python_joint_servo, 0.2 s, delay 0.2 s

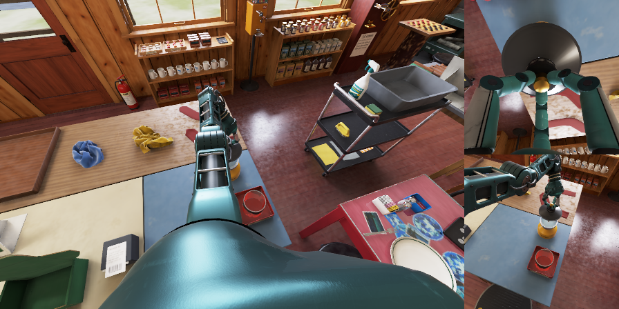R joints 10 63 29 -36 -112 -65, 604 -157 1078, 0 0 -100, 68 73 0, 20, tips 0 -19 151, 15 9 151, -15 9 152. Torso joints 825. Camera 100 -22 1710, 55 -18 -81, -31 -95 0
arm.servo_j([0.182, 1.095, 0.511, -0.625, -1.956, -1.137])
arm.gripper.move(0.020)
arm.move_thumb(0.000, -0.019, 0.151)
arm.move_index(0.015, 0.009, 0.151)
arm.move_middle(-0.015, 0.009, 0.152)
torso.move(0.825)

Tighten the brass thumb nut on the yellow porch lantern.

arm.servo_j([0.164, 0.923, 0.897, -0.727, -1.877, -1.587])
arm.gripper.move(0.024)
arm.move_thumb(0.000, -0.021, 0.151)
arm.move_index(0.018, 0.011, 0.151)
arm.move_middle(-0.018, 0.010, 0.151)
